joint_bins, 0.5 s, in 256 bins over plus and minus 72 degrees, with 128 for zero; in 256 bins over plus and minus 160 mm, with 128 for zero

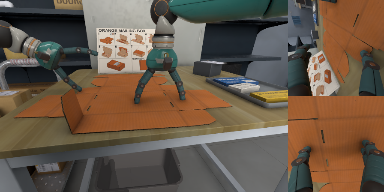R joints 103 48 -70 88 82 -87 -28, 562 -100 16, 1 0 -100, -1 100 0, 126, tips 0 -75 146, 12 74 147, -12 74 147. L joints 80 52 -32 61 115 -66 -70, 688 155 81, 23 -83 -50, -12 49 -86, 126, tips 0 74 146, 12 -74 147, -12 -74 147. Torso joints 337. Base. Head -6 22. Camera 180 -10 176, 92 -10 -37, -10 -99 0

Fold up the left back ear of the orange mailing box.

128 128 128 128 128 128 128 237 128 127 128 128 128 128 128 128 128 128 128 129 127 128 128 127 254 128 129 127 128 128 128 128 128 128 128 128 128 128 128 128
